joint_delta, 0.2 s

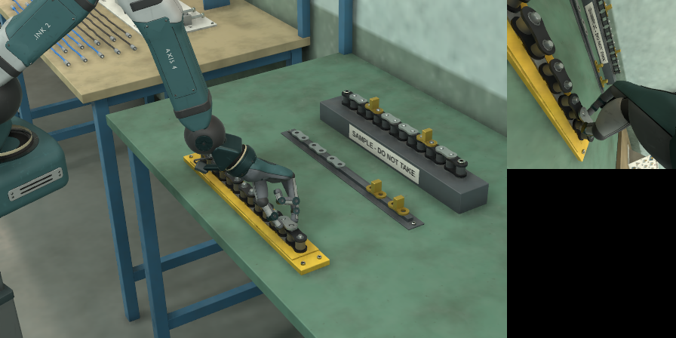R joints 46 41 124 -31 -41, 417 -379 56, -10 -46 -88, 97 -24 2, 9, tips 15 30 124, 15 64 126, 7 44 63. Torso joints 743. Base. Camera -571 -1299 950, 61 62 -50, 69 -72 -5

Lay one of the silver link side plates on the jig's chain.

R500502499499500491t500504499i500496499m500501500 B500500500
